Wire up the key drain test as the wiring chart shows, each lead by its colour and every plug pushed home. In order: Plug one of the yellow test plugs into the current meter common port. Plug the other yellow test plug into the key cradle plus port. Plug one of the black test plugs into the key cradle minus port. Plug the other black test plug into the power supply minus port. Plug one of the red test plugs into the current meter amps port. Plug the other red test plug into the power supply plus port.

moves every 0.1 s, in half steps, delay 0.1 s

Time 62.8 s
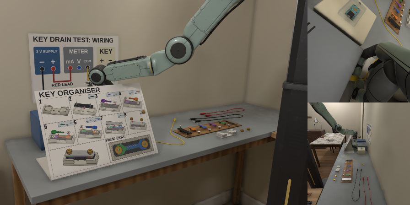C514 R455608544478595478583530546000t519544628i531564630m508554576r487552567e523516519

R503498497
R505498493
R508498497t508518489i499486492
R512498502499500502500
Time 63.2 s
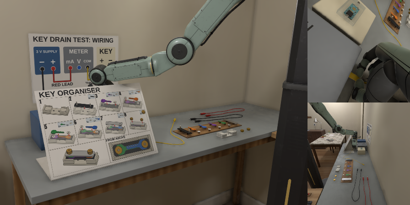C514 R456608543478595478583530546000t521543628i528565631m508554576r487552567e524517519

R509498505t506517489i500487492
Rt505513492i499491495m500501499r500500499
R500500500t504512492i499492496
Ri501493497
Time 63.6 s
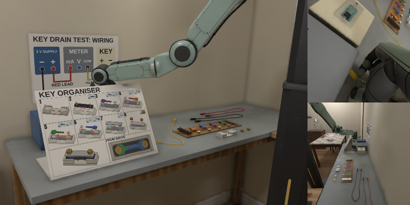C514 R457608544477595478583531546000t524543628i525566631m508555575r487552567e526518519

hold
hold
hold
R498500506
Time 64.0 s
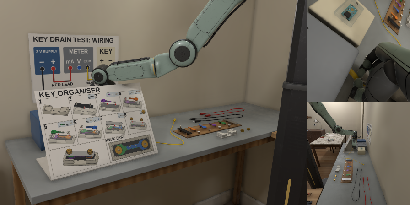C514 R457608544477595478583531546000t524543628i525566631m508555575r487552567e526518519

R495500509501502498500
R492500510
R492500510
R492500510t502513492i501490495m500499501r500500501
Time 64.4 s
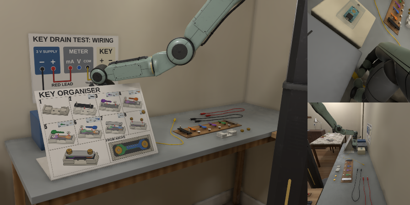C514 R456608545478595478584530546000t524543628i525567632m508555575r487552567e524516520

R491500512t502515491i502488493
R499500502t503519489i504484491
R502498501t503520488i504483490
hold
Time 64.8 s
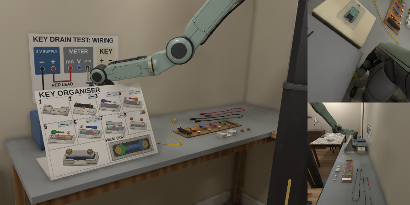C514 R456608545478595478584530546000t524544628i524567632m508554576r487552567e524516520

hold
hold
hold
R488504515500498500500t502520487i504482488
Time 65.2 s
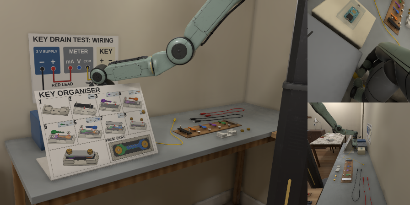C514 R456608545478595478584530546000t524544628i524567632m508554576r487552567e524516520

R477508526t503522486i505480487
R475504527501498503500t503523485i505479486
R479500528t501523487i505476484
R483500528t499521488i505478485
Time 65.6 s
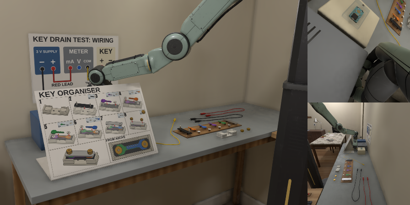C514 R453609546478595478583530546000t528543629i524568633m508554576r487552567e519512522

R486498527t497519490i504480487m500500501r500500501
R486498527t496516491i504481488m500500502r500499502
R486498525t494513493i503484490m500500503
Rr500499502
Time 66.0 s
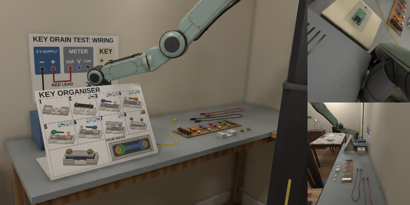C514 R453610548478595477584530545000t533543629i525569634m508554578r487551569e517510523

Rt492514492i503482488m500499502r500499502
hold
Rt489517491i499481487
Rt493517490
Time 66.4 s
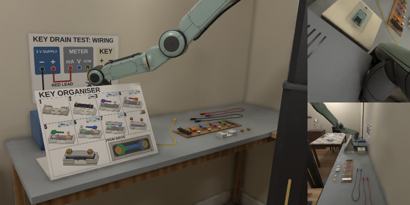C514 R453610549478595477584530545000t532543630i524568634m508553580r487550571e517511523

R487496517t493518490i505480486
R487496518
R483496522t493519489i505479485
hold
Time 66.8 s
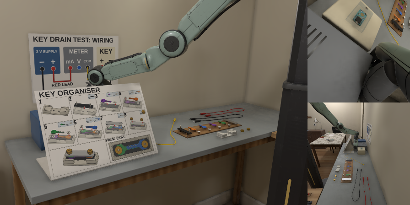C514 R453610549478595477584530546000t532544630i524569635m508553580r487550571e516510523

Rt493519488i505477484m500501499r500501499
hold
Rt493520487i505476483
R486496520
R490498515t494522486i506475482m500500499r500500499
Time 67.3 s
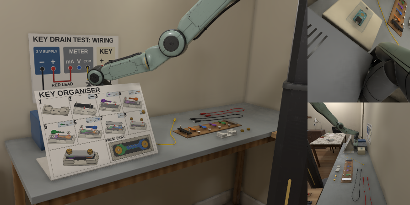C514 R453610549478595478584530546000t532544630i524569635m508554579r487551570e516510523

R495498509
R499498504
R501498498t494523485i506474481m500500499r500500499
R504496495
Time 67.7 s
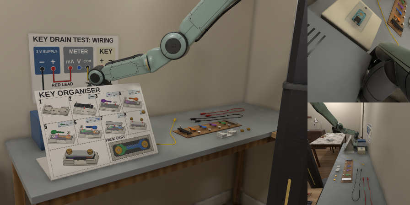C514 R453610548478595478584530546000t532544630i524569634m508554578r487551569e519513522

R506494489t494523484i506473480
R508494486
R506494485
R504496491
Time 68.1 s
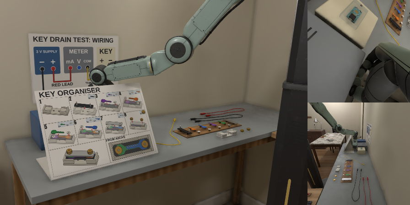C514 R455608545477595478583531546000t525545630i524567633m508554577r487551569e523516520

Rt500522486i505476483m500500499r500501499
Rt500519489i504480487m500501498r500501498
Rt500514491i503484490m500501497
Rt501513492i503485491m500501498
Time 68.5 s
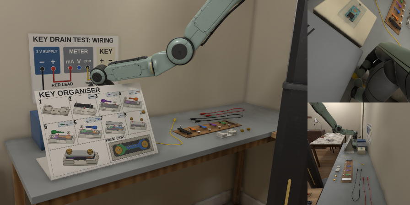C514 R455608544477595478583531547000t523544630i525566633m508554575r487552567e524517520

R501496503t501513492
R503484503496500499500m500500501
R506472500493498497500
R511472498489496496500
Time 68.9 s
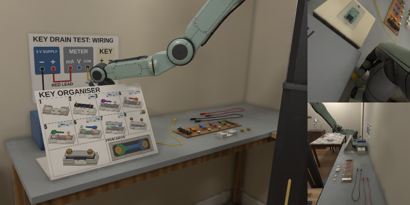C514 R456605544478594475583531546000t523544630i524566633m508555575r487552567e525517520

R514480497486496497500t502516491i504484490r500500501
R519484501482496496500t502519489i504482488
R524486505481496495500t501515491i503486491
R540488513481494495500t502514492i503486492
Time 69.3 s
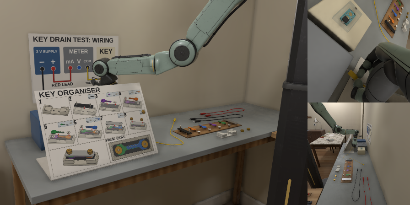C514 R460601544482591463582534545000t523544630i525566633m508555575r487552567e527518523

R558490522482492496500t502514492
R575494535488492498500t502515491i503485491
R585500547494490500500t502518490i503483490
R589506553502488501500t503520488i504481488
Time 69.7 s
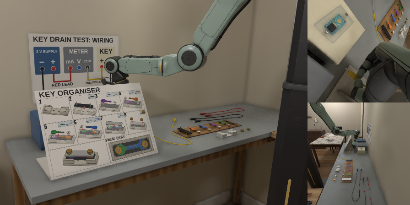C514 R476599551487587453580537547000t523544630i525566633m508555575r487552568e539524525

R588512555509486499500t503522486i504479486
R583516557517482496500t504524485i504477484
R575520561522480493500t504526483i505475482
R562520568526478495500
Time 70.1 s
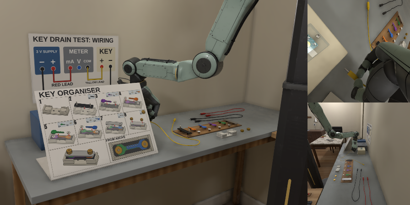C514 R495602564494592461573531561000t522544630i525566633m508555575r487552568e553530522

R549520574529476496500
R533518577531478497500
R521518574532478499500
R515520568532478499500
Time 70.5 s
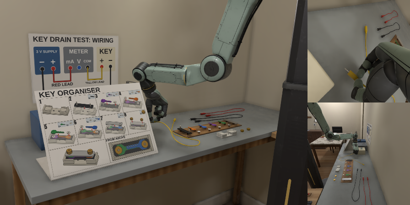C514 R504607582500598481562515577000t522544630i525565632m508555575r487552568e559532520

R510524559530480501500
R506530545527484502500
R504536534521488501500
R501534520515492501500
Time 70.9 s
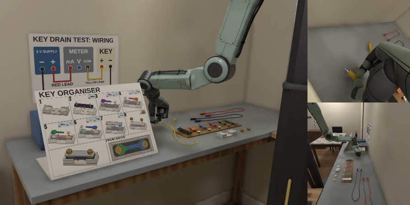C514 R506613593502600498551500586000t522544630i525565632m508555575r487552568e561532519

R498526510
R499520504
R499514502504500501500t505523486i505479486r500500499
Rt504519488i504483489m500500498r500501498
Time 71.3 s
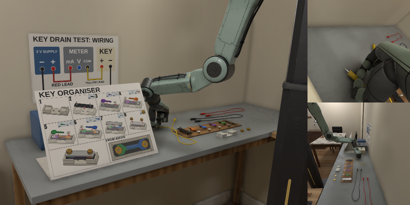C514 R506618595501600502550497586000t522544630i525565632m508555575r487552567e561532519

Rt504515491i503487492
R498502499t503514492i503487493m500500499
Rm500500501r500500501
Rt502511494i501490495
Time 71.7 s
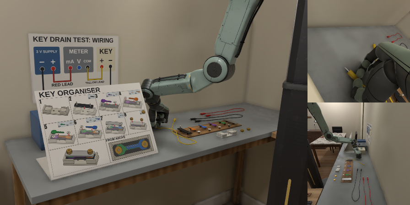C514 R506618595501600503550497586000t523543630i530565633m508555574r487553566e561532519

R500502500t501504498i496496498m500499500r500499500
Rt500499500i495500500m500500499r500500499
Ri498501500
Rt500499500
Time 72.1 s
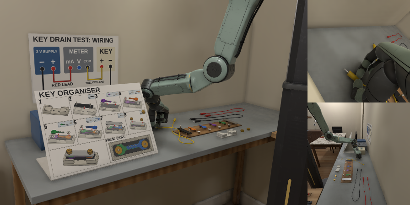C514 R506618595501600503550497586000t523542630i525566633m508555574r487552566e560532519

Ri499501500
Rt501497500i499504499m500500501r500500501
Rt501493499i499509498m500499505r500498504
Rt500489500i498512498m500499507r500498506
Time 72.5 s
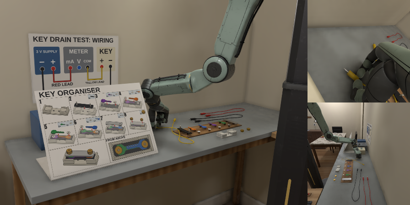C514 R506618595501600503550497586004t523539630i524571632m508554575r487552567e560532519

Rt499494499i499507499m500497509r500498506
Rt499500499i500502500m500498509r500499506
Rm499500507r500499507
Rm499501505r500499506
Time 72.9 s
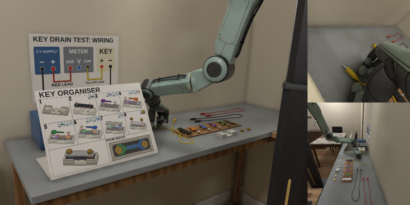C514 R506618595501600503550497586010t522535629i523577631m508552586r487550575e560532519

Rt500501500i500499500r500499504
Rt500501500m500500502r500499502
hold
hold
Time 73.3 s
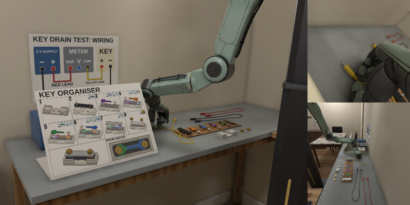C514 R506618595501600503550497586009t522536629i523577631m508552589r487548579e560532519

hold
hold
R500494500
R500488500
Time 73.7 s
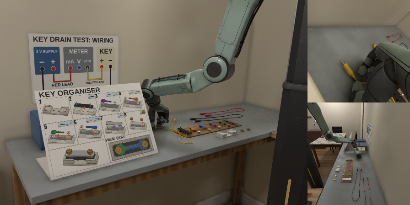C514 R506618595501600503550497586009t522536629i523577631m508552589r487548579e561532519

R500480500
R503472497
R522470487
R538474478
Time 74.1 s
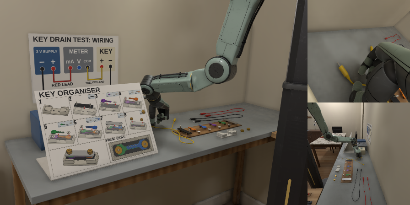C514 R508612594501600503550497586009t522536629i523577631m508552589r487548579e564533517

R530486483
hold
hold
hold
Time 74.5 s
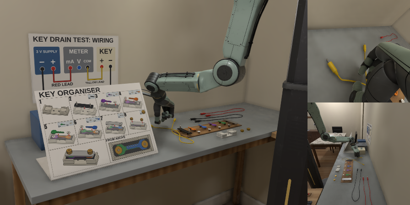C514 R512610591501600503550497586009t522536629i523577631m508552589r487548579e568534514

hold
hold
R493500506500508500500
R482502513500518500500
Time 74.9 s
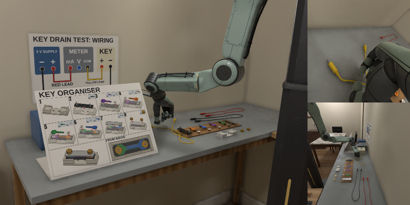C514 R511610592501600503552497585009t522536629i523577631m508552589r487548579e567534515

R471504519501526498500
R466506523501532498500
R466506523498534499500
R468510522498532499500
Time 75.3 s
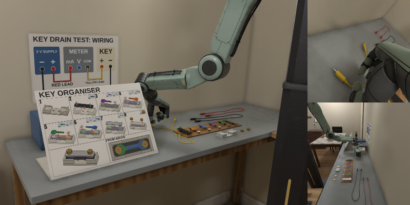C514 R504612597502600502571497571009t522536629i523577631m508552589r487548579e552529525

R473516520500526500500
R482522514500520500500
R491522507500512500500
R495520502
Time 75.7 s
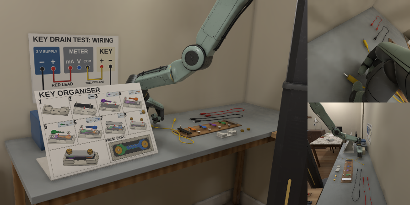C514 R500617600503600502581496559009t522536629i523577631m508552589r487548579e540522534

R500516500
R500510500
R500506500
hold
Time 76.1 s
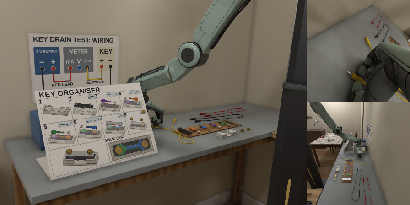C514 R500619600503600502581497559009t522536629i523576631m508552589r487548579e537521535

hold
Rt500502500i501496500
R500502500500502500500t500504500i501495500
hold
Ri500495500
Ri500495500
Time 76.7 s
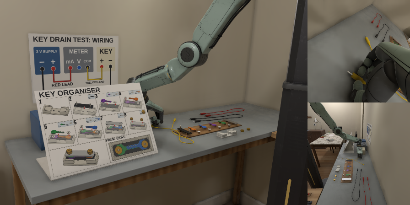C514 R500619600503600502581497558003t522540628i524572630m508552589r487548579e537520535

Rt500501500i500495500
Rt500503500i501495500
Rt500500499i500499500
Rt500503498i500498498m500500498r500500498
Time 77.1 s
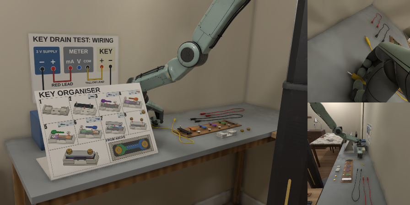C514 R500619600503600502581497558000t522541629i525567631m508552589r487548579e537520535

Rt500504497i500497497m500500496r500500496
Ri501497498
Rt501505499i501496499m500500496r500500496
Rm500500496r500500497
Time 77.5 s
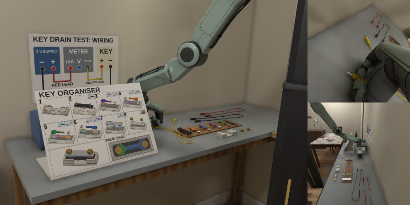C514 R500619600503600502581497558000t522541627i525567629m508552586r487548576e537520535

Rm500500496r500500497
Rm500500496r500501497
R500496500t501510495i501490495m500500496r500501497
R500490500t503518491i503484490m500501497r500501498
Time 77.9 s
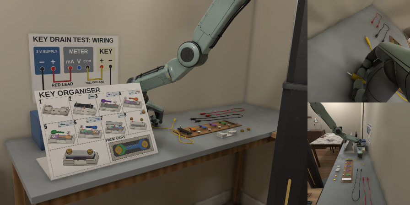C514 R500619600503600502581497558000t522542628i525567630m508553580r487549571e538521535

R500484500t503523487i504480486m500501498r500501498
R500480500m500501498r500501498
R498466499497498501500i504479486r500501498
R498448495497498503500i504478486m500500498r500501498
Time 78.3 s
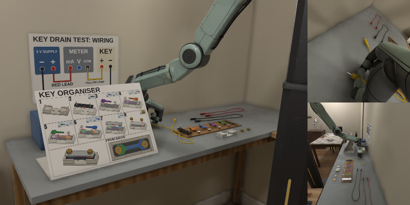C514 R500615600503600502581497558000t522544627i525567630m508554577r487550569e541523533

R496436488493498506500r500501499
R490434477488496508500t504521488
R482434470485496511500
R471438457481494516500
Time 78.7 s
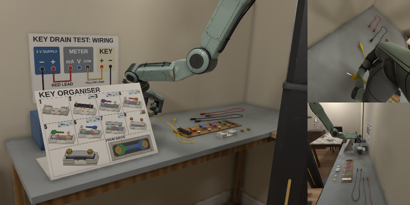C514 R498601596497600495580505560000t522544628i525566631m508554576r487551568e548527528

R461444445478492518500
R450456434478492518500
R446470428477492517500
R447482425475492514500
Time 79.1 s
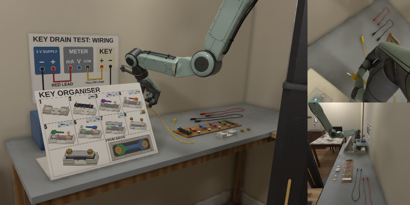C514 R488590582484597480574525562000t522544628i525566631m508554576r487551568e549528525

R449490421474494512500
R453498416471496508500
R458508414471496504500
R459520416473500498500
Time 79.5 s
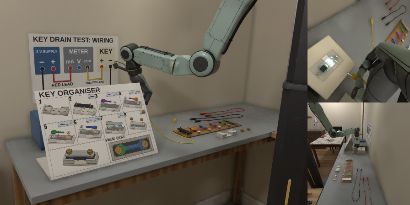C514 R477588564478590462570542558000t522544628i525566631m508554576r487551568e546527524

R457532422476504495500
R454546436488510491500
R454556453500514489500
R458550469509514493500
